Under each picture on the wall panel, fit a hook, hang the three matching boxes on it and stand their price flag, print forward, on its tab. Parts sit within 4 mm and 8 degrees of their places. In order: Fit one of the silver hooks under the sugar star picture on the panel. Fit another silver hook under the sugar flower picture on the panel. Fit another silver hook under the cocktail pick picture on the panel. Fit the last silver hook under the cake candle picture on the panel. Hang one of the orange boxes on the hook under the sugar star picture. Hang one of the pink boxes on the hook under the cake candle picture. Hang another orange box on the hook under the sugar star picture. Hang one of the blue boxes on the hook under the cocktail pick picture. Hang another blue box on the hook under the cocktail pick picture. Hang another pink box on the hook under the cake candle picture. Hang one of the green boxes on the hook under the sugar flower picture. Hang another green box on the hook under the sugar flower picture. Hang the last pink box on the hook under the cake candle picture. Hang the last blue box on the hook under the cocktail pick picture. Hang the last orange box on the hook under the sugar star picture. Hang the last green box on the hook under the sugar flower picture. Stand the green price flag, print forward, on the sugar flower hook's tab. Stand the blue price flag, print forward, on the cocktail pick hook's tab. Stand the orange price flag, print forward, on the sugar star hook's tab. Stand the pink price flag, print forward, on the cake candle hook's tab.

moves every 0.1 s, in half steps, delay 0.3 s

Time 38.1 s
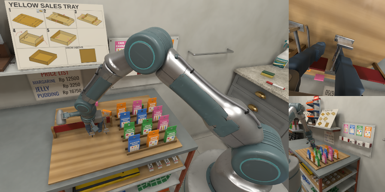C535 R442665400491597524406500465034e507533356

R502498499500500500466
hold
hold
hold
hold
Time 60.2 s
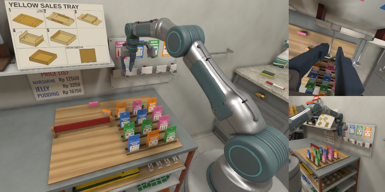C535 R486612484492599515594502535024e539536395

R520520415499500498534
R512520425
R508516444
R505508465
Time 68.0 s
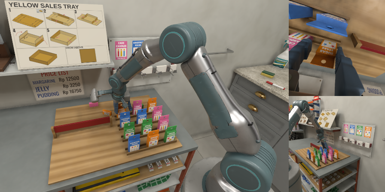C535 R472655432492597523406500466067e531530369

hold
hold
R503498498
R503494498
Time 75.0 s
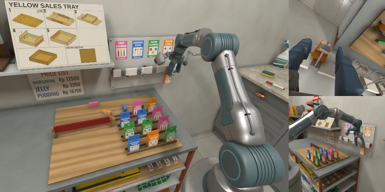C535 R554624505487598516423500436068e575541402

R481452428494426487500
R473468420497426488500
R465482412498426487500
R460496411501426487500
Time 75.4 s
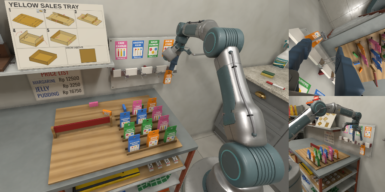C535 R553610494489599505470501405068e574535397

R456508416503426486500
R453520426504426488500
R449530435505426489500
R449542445508428490500
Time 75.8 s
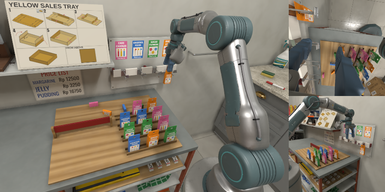C535 R546606476497600500525501403068e570524385

R449550452509428492500
R445556457510426493500
R444558460510426493500
R443558461511428495500
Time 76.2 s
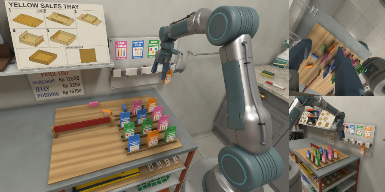C535 R535613463504600506573501431068e565517374

R443558461512428499500
R444558460511428502500
R449552464511434502500
R462538472508450502500
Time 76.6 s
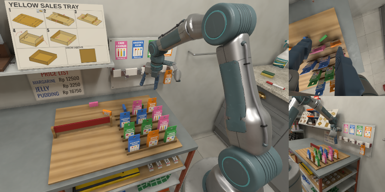C535 R523626454503599516598500481068e560516370

R475524481506468501500
R489510491503486501500
R498500497
hold
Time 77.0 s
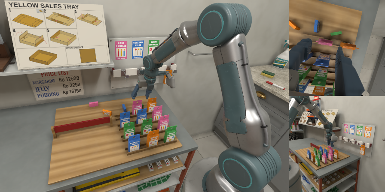C535 R512638447494597522596500528068e556516368

hold
hold
R502498499
R503498501
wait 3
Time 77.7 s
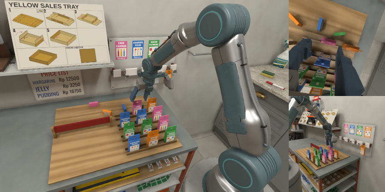C535 R510639446492597523594500534068e555516368

hold
hold
R502498499
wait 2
R500520500
R498544501501498502500
R494558502
R494556502
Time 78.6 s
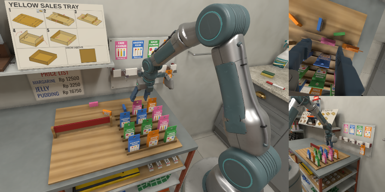C535 R511640447492597523594500534068e555517368

R494544499
R494530499
R496516498
R499508498
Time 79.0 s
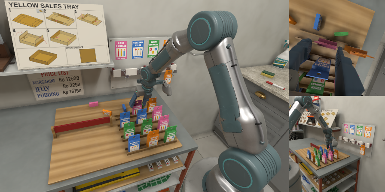C535 R509652447491597523594500535068e552521374

hold
hold
R502496499500500500485
hold
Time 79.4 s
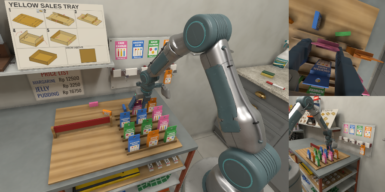C535 R508656447491597523594500535068e550524376

hold
R501498497
R501498497500500500497
hold
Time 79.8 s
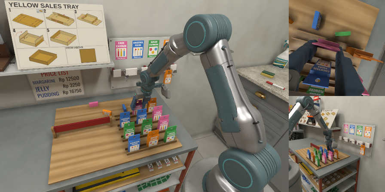C535 R509656447491597523594500535054e550524376

R502494499498500501496
R502470499498500501509
R499440506500500500490
R491426526
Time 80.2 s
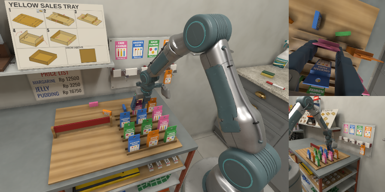C535 R508656447491597523594500535053e550524376

R477428549500500500509
R459446568500500500490
R442464575500500500504
R435480572
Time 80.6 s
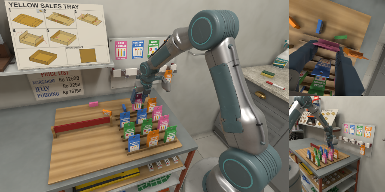C535 R507644451491597523594500535052e552521373

R442488565
R464492543501500502508
R488496518
hold
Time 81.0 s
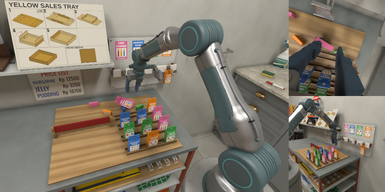C535 R495637467492597522594500535052e547528380

hold
hold
hold
hold
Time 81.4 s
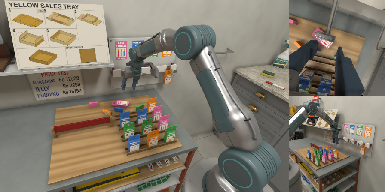C535 R492637471491597522594500535052e544533384

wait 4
R504504471492522498515
R506512441483544497500
R505516429478556496500
R506518433476562497500
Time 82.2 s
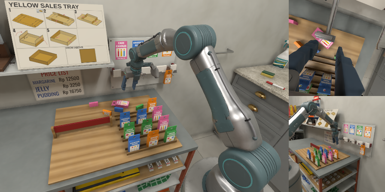C535 R492637471492597522594501533052e544533384

R502520448474566501500
R499520462472568505500
R498520475473568506500
R494518480475566509500
